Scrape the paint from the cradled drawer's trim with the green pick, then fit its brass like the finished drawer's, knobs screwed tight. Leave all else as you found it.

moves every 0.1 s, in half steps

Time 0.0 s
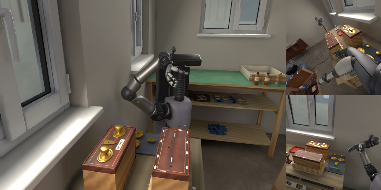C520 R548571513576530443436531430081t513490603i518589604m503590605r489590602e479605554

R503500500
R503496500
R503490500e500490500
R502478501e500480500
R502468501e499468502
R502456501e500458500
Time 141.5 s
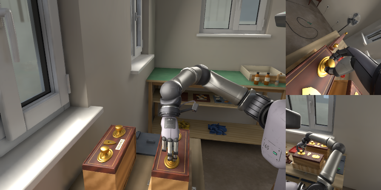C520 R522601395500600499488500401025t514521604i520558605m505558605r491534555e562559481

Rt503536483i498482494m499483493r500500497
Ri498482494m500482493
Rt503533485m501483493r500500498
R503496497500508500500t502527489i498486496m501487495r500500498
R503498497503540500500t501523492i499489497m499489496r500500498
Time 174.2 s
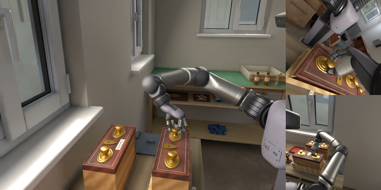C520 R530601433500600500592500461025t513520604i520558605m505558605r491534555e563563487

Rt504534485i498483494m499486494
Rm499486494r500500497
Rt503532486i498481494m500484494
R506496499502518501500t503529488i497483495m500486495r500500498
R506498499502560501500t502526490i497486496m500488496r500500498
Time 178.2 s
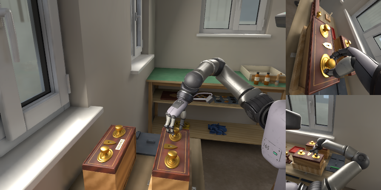C520 R531601433502600501425502433036t512515605i520563605m505563605r491534555e589556510

R498498499497358503500
R498498499497354503500
R500498497496352502500
R500498497496350502500
R501498496497350500500
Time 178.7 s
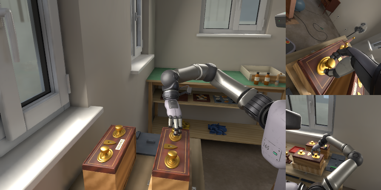C520 R531601434501600502516502401036t512515605i520563605m505563605r491534555e579562507

R501498496497350500500t500503500i500497500m500498500e415504414
R502498494497350500500t500506500i500495500m500495500
R502498494498352499500i500495500
R503498497498388499500t500505500i500495500m500495500
R503498497498432499500t501508498i499496499m500497499
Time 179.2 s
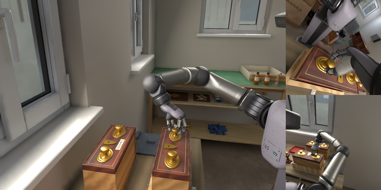C520 R530601433500600500590500456026t513520605i520558606m505558605r491534555e564562489

Rt502524492i498489497m499490496r500500498
R503498500500490500500t504536483i498482494m499485493
Rt503532486i498484495m499486494r500500498
Rt503530487i498483495r500500498
R504498498502518501500t502526490i498485496m500488496r500500498
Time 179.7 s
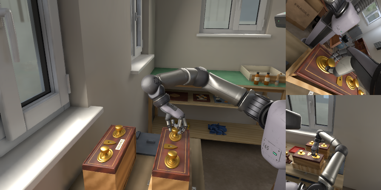C520 R530601433500600500593500463022t513523604i520558605m504557604r491534552e563563486

R504498498502560501500t501523492i499487497m501490497r500500498
R504498498500602500500t500519494i499490497m501492498r500500498e544504573
R503498500500632500500t500514496i499493498m501494498r500500498
R503498500498644499500t501510498i499495499m500496499r500500498
R501498498498648499500t502507498i499496499m500497499r500501498
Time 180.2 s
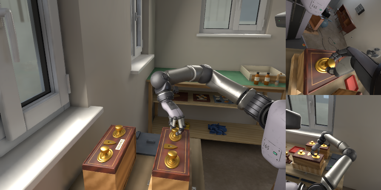C520 R531601434500600501542501409024t510522604i520557605m506558605r491534549e572562499

R501498498497648500500t503506499i499497499e586500579
R501498498499648502500t503507499i499496499
R503498497499646502500t503510498i499494499m500494499r500501499e573488547
R503498497499644502500t503516496i499491498m499492498
R501498496496642502500t503518495i498490498m499491497
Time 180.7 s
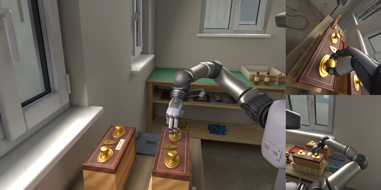C520 R531601434501600502445502417024t511522604i521558605m505558605r491536548e587560511

R501498496497642503500t503516495i498491498e530438483
R501498498499642504500t504514496i498492498m500493498e508432460
R500498497500644503500t504513496i499493498m500494498r500500499e491420436
R500498497500648503500t504512497
R500498497502650504500e472406383
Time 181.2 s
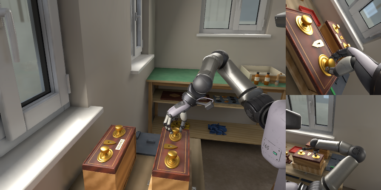C520 R531601433502600499400502501024t512522604i520558605m505558605r491536547e589546502

R500498500503650503500t503514496m500493498
R500498500503650503500t503516496i499492498
R500498500503650503500i499491498e464452361
R501498498503650503500
R501498498504648501500
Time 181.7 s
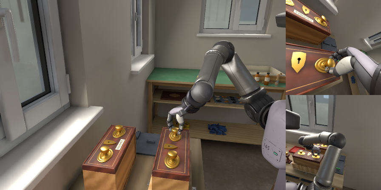C520 R531601433500600499451501587023t512521605i520557605m505557605r491536547e582533476

R501498498503648500500t503515496i498493498
R501498498503626500500t502510498i499496499m500496499e485494396
R501498498502546501500t501503500i500499500m500499500
R501498498500460503500t500499500i501501500m500501500
R501498498499394502500t500498500i500502500m500502500e543478551
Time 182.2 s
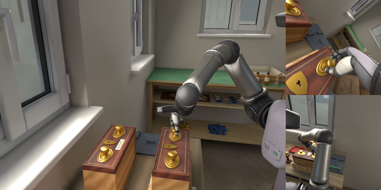C520 R531601433500600500491500600026t513519605i521558606m505558605r491536547e580530460

R501498498500364500500t500497500i500503500m500503500
R501498498500354500500t499496500i500505500m500505500e543500611
R503498497500352500500t500496500i500504500r500499504e534522635
R504498495500352500500r500498505e514562662
R503498497500352503500t500499500r500498506e503596672
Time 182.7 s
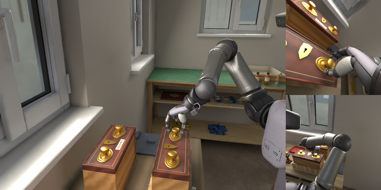C520 R531601433502600499411502545036t512515605i520563605m505563605r491534550e588532482

R501498498500352503500m501500500r500499505
R500498500500354503500r500500504e514616636
R501498498500356503500
R501498498500360503500
R498498499497362503500
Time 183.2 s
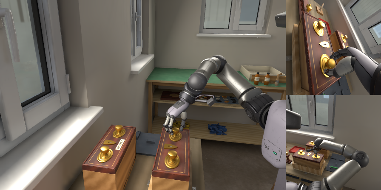C520 R531601433502600501414502449036t512515605i520563605m506563605r491534555e589553508

R497498500497362503500
R497498500497358503500
R498498499497354503500
R500498497499352502500
R501498496497350500500
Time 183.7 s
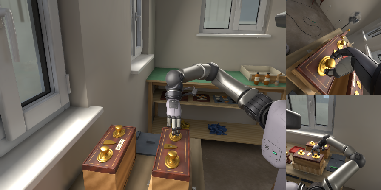C520 R531601434501600502496502400036t512515605i520563605m506563605r491534555e582562509

R501498496497350500500e417506428
R501498496497348500500t500504500i500497500m500497500
R501498496497350500500t500506500i500495500m500495500
R501498496497352500500t500506500i500495500
R504498495498388499500t501503499i499499500m500499500
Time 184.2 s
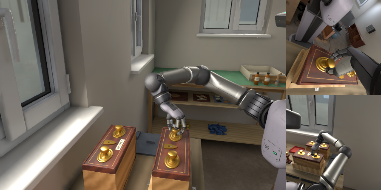C520 R530601433499600501584501445027t512520605i520559606m506559605r491534555e566562492

R504498498498432499500t501514496i499494498m499494498r500500499
Rt502525491i498488497m499489496r500500497
R503498500t504534485i498483494m499485493
Rt504534484i498482494m500484493
Rt504534484i498481494m500484493r500500498
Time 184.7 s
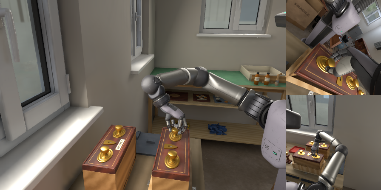C520 R530601433500600500593500463022t513523604i520558605m505557604r491534552e563562487

R504498498500518500500t503531486i498483494m500485494r500500498
R504498498500560500500t503528489i498485496m500487496r500500498e522506542
R504498498502602501500t502524492i498488497m500490497r500500498
R503498500500632500500t502519494i498490498m500492498r500501498
R504498498500644500500t502514496i499493498m499494498r500501498
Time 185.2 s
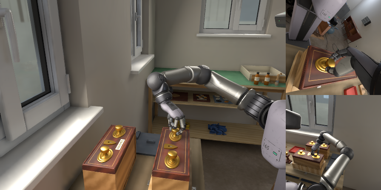C520 R530601433499600501560501420023t511522604i520557605m505558605r491535549e568563495

R503498500498648499500t503510498i499495499m500496499r500501498
R501498498498648499500t503508498i499496499m500497499r500501498e583504579
R503498497497648500500
R503498497497648500500t503510498i499495499m500495499
R503498497496646502500t503515496i499492498m500493498
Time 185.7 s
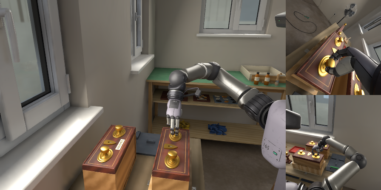C520 R531601434501600502462502407024t512522604i520558605m505558605r491536547e584562510

R503498497497642503500t503521493i498488497m500490496e546454504
R503498497497640503500
R501498496499642502500m499489496e508430460
R500498497500644503500t504520494m499490497e491418433
R500498497500648503500
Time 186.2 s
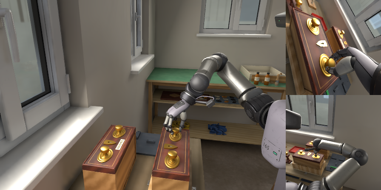C520 R531601433502600500402502480023t512522604i520558605m504558605r491536547e590550506

R500498497502650504500e473406382
R500498497502650504500t504518494i499490497m501492497
R498498499503650503500t503516496i499491498m501493498
R498498499503650503500t503515496i499492498e463452363
R501498498504650501500t503514496m500494498
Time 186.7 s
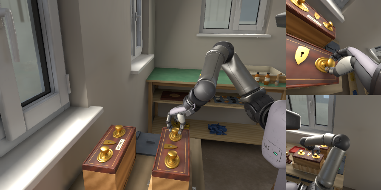C520 R531601433501600498433502575024t513521605i520557605m505557605r491536547e584534481

R501498498504650501500i499493498
R501498498503648500500t502513497i499494499m500495499
R500498497503628500500t501509498i499496499m500497499e484496394
R500498497503552500500t500503500i500499500m500499500
R501498498502470501500t500499500i500501500m500501500
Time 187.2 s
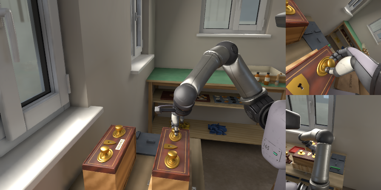C520 R531601433500600500504500600025t512520605i520558605m505558605r491536547e579532460

R501498498500406500500t501498500i500502500m500502500
R501498498500378500500t501497500i500503500m500503500e541484573
R501498498500368500500t500495500i500505500m500504500
R501498498502364501500i500504500m500504500r500499504e535510615
R503498497502364501500t500498500e519538637
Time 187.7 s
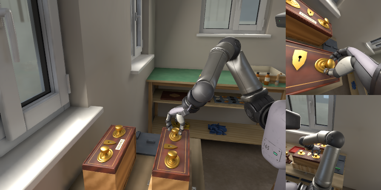C520 R530601433500600499428501570035t513515605i520563605m505562605r491535549e587529473

R504500495502364501500r500499504e503574656
R503500497500366500500r500499505e502598657
R500498500499366502500
R500498500500366503500r500499504
R501498498500366503500
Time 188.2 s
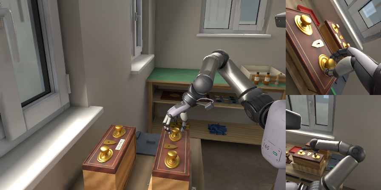C520 R531601433501600500401501483036t513515605i520563605m505563605r492534555e589546502

R501498498500364503500r500500501e505596572
R498498499499364502500t500506500i500495500m500495500
R497498500499364502500
R497498500497374503500i500495500m500495500
R498498499497410503500t500504499m500498499
